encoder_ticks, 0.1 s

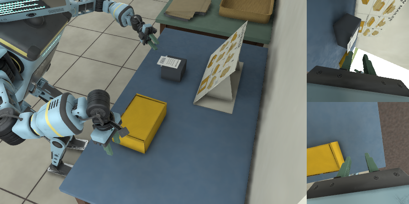R joints 128 51 -76 72 84 -102 30, 615 -423 966, 11 -2 -99, -19 -98 -1, 42. L joints 81 72 -58 104 -31 16 -157, 610 292 904, 70 -69 -18, 22 -2 97, 30. Torso joints 320. Base. Camera 874 -904 1755, -16 67 -73, 97 22 -1
3502,2633,1180,2866,3008,886,2395,42,2964,2864,1385,3230,1693,2228,263,30,320,0,0,2048

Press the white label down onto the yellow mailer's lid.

3502,2633,1180,2866,3008,886,2394,42,2820,2775,1520,3175,1731,2248,101,30,320,0,0,2048
